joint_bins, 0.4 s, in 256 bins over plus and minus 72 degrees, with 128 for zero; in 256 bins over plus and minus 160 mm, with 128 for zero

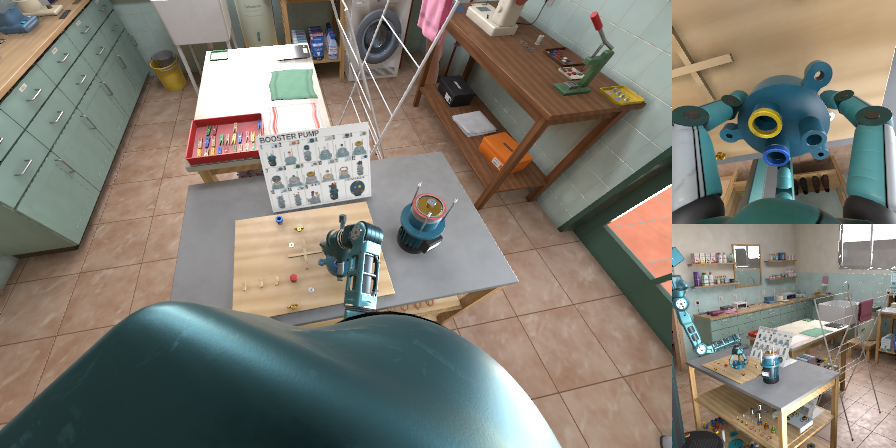R joints -26 9 93 36 -84 117, 394 230 79, 0 0 -100, 2 -100 0, 92, tips 0 -55 152, 47 27 152, -47 27 152. Torso joints 764. Base. Head 34 57. Camera 88 40 866, 45 30 -84, 56 -83 0

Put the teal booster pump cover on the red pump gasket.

138 138 145 121 113 156 133 128 128 128 128 128 128 128 128 128 128 128 128 128 128 128
